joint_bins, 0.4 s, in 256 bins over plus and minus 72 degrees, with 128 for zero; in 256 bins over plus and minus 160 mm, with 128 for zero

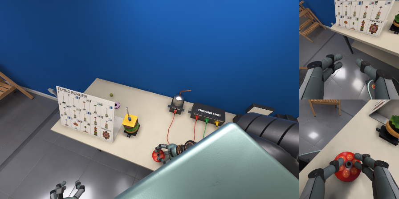R joints -38 17 100 67 -44 -16, 264 -187 893, 40 57 -71, 91 -32 25, 24, tips 0 -21 146, 12 20 147, -12 20 147. L joints -51 2 135 0 -37 69, 320 240 1047, 73 0 -68, -26 -93 -27, 32, tips 0 25 146, 12 -24 147, -12 -24 147. Torso joints 945. Base. Head -30 52. Camera 115 -38 1700, 53 -31 -79, -50 -87 0

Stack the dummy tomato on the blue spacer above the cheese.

128 128 126 129 129 126 23 128 133 128 128 123 128 128 123 128 128 128 128 128 128 128 65 128 128 128 128 128 128 128 128 128 128 128 128 128 128 128
